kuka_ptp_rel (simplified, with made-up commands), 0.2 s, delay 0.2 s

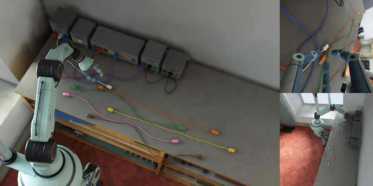R joints -16 54 74 134 -76 20, 543 -12 900, -10 -74 -67, -91 -20 36, 33, tips 0 -25 147, 21 12 146, -22 12 147. Torso joints 286. Base. Camera -202 -556 2512, 41 15 -90, 36 -93 0

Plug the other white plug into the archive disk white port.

PTP_REL {A1 0.30, A2 0.26, A3 -0.05, A4 0.17, A5 0.13, A6 0.26}
